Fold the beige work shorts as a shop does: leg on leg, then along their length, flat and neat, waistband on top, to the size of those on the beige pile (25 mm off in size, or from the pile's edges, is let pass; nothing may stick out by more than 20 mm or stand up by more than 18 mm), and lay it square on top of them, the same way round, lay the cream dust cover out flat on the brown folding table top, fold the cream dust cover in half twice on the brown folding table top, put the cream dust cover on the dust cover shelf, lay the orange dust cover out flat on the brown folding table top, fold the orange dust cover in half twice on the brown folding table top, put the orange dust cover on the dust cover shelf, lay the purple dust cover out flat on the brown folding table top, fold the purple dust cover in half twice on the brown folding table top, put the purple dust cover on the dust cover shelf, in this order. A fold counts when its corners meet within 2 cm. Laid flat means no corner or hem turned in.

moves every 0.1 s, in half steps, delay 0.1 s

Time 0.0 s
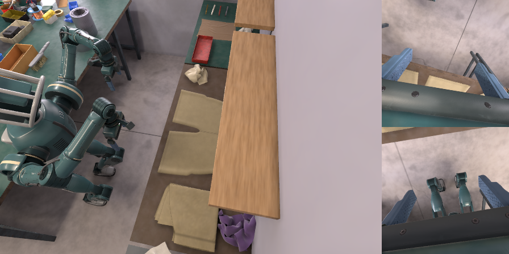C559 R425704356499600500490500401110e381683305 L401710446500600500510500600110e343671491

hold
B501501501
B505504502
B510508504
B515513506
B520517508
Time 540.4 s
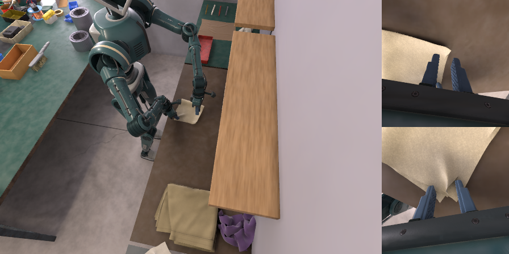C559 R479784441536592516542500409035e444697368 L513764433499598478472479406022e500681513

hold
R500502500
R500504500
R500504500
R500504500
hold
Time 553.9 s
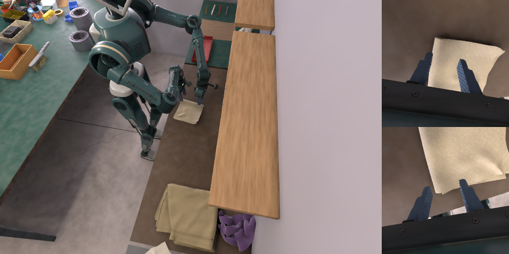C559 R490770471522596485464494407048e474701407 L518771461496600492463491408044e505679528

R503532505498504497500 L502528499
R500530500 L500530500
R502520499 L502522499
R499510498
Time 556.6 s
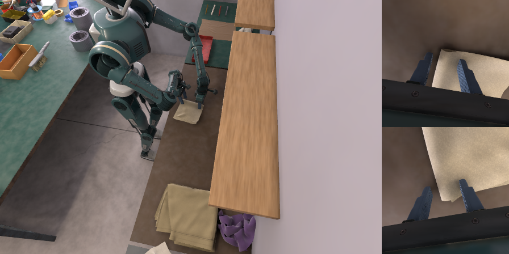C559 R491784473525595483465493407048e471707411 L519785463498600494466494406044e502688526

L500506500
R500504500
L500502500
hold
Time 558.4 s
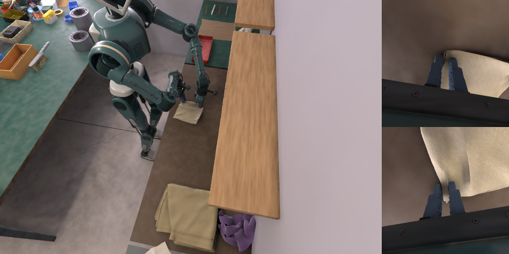C559 R491784472525595483465493407012e471707410 L519785462498600495466494406011e501689525

R499506494 L497506495500500500496
R497506495 L497504495
R496506493501502502496 L497504495
hold
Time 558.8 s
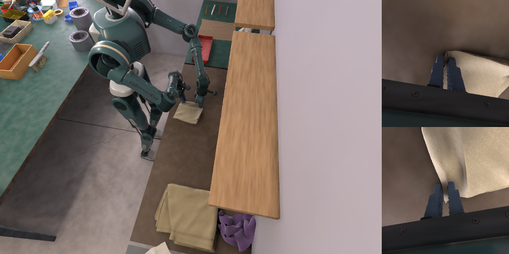C559 R491784472525595484465493406010e470707409 L518785461498600495466494406008e501689524

R498508492 L499504494498500501497
R498508492498500501497
R497506490498500501497 L497506495
hold
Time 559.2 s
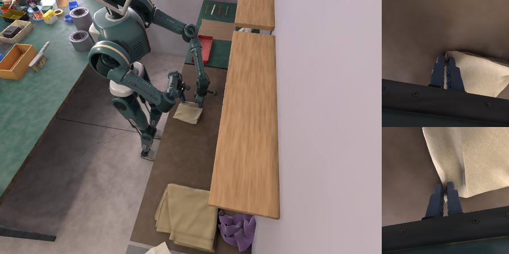C559 R490784471525595484465493406007e470707409 L518785461497600494466494406006e501690524

R500508493500502500497 L499504494499500498497
R499504494 L499504494
R499506494499500503500
R499506494 L499504494
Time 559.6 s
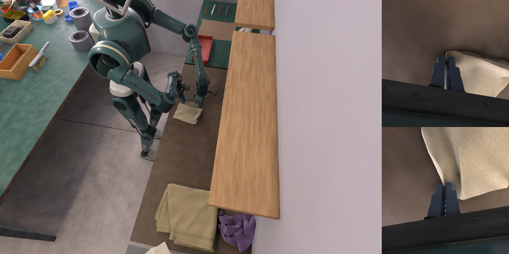C559 R490784470525595484465493407004e470707408 L518785460498600494466494406006e501689524

hold
R496506493 L499506494
L499506494
R497506495 L499504494
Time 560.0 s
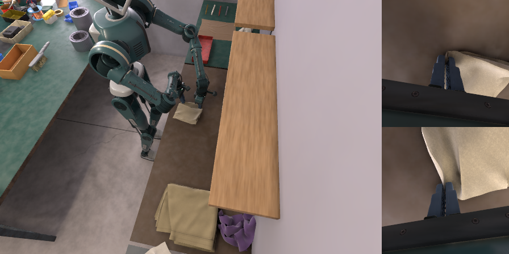C559 R490784470525595484465493407004e470707407 L518785460498600494466494406005e501690523

R496506493
R498506492 L499504494
hold
R496506493
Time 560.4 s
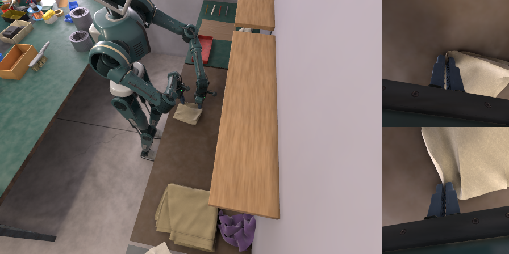C559 R490784469525595484465493407004e470707407 L517785459498600494466494406005e500690523

L500504496
R496506493 L499504494
R498506492
hold
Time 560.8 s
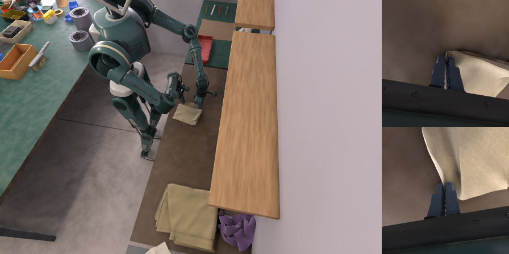C559 R490784469525595484465493407004e470707406 L517785459498600494466494406005e500690522

R497506495
L498506497
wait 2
R497492490 L499488491
R496474486501502502500 L498470485
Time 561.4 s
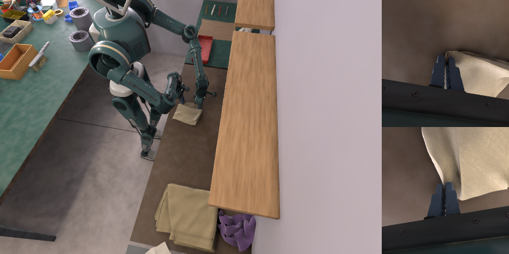C559 R489784468525595484465493407004e470707406 L517785459498600494466494406005e500689522

R496452486 L497450483502502499500
R496436486503500501500 L495432484504500500500
R496428486503498498500e508462465 L494424485504498500497
R494426485505496497500e508460465 L492424486505496497500
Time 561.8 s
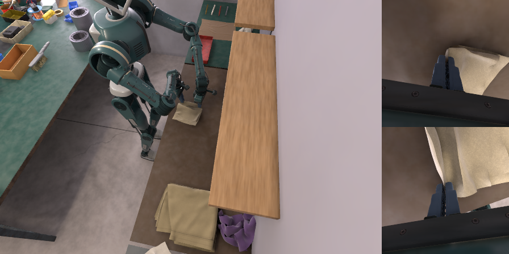C559 R489772465524596485465495407004e471701399 L516773455498600496466496406003e503681522

R493424488506496499500e503464466 L491426492506496499500e509446492
R491426489506494499500e501464469 L492426493506494499500
R494434490503484501500 L496432500503486501500
R495440491499476503500 L498438508499476503500
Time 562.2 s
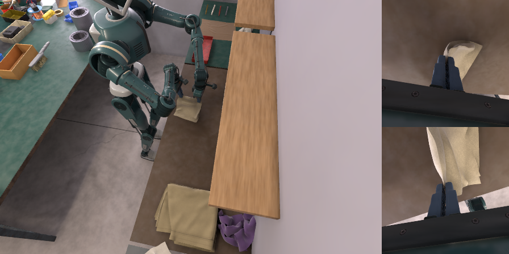C559 R487756462527596491469499405004e471692392 L515756453500600500470500405003e505670522

R496442493498472504500 L502444520498470504500
R496442493498470504500 L502442527498468504500
R496438493498468504500 L502438531499470505500
R498438492495470503500 L501438530498470504500e505456541
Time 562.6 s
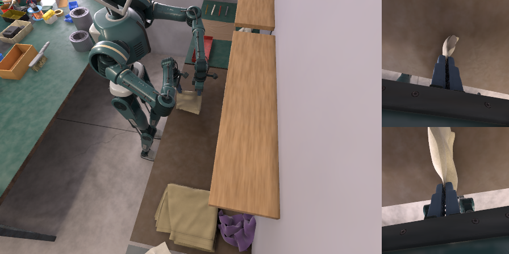C559 R486743460526597495491498400004e472684387 L515743458498600498492498400003e506662531

R500444496492470502500 L501446525495470503500
R502452496491470501500 L499454522491472501500
R505456497488472500500e511460503 L499456522488472500500
R505456497488472500500e511454507 L500454523488472500500
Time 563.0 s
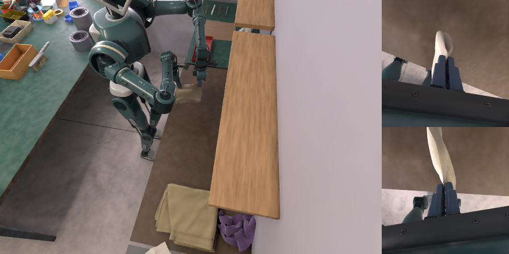C559 R486731459526596496514492401004e474675386 L514732463498600492514492401003e507655541

R505452497488470500500e507458505 L499450526488470500500
R508450498488472500500e506458503 L497448527488470500500
R511448496488472500500e505458504 L497448527488472500500
R513448495488472500500 L498448529489472502500
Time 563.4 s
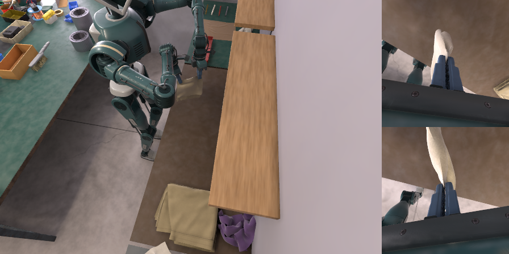C559 R488719459528596493537482409004e475665387 L514719469502598481538482409003e505649553

R512448497488472500500 L500446528489472502500
R512448497490470499500 L499446526490472499500
R513446499489470497500 L501448525490470499500e482472545
R515446498489472497500 L504446523489470497500e480470542
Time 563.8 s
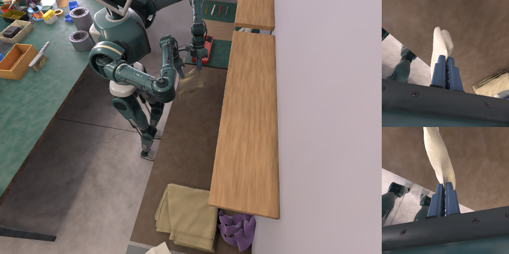C559 R490709458530595492554476419004e475657387 L514709475507597475554476420003e501644564

R520444498487474494500 L506444522490472494500e477468541
R522444499488474491500 L509444523490474490500
R528442500489474488500 L510442522489474488500
R531442501490474487500 L512440521489474488500
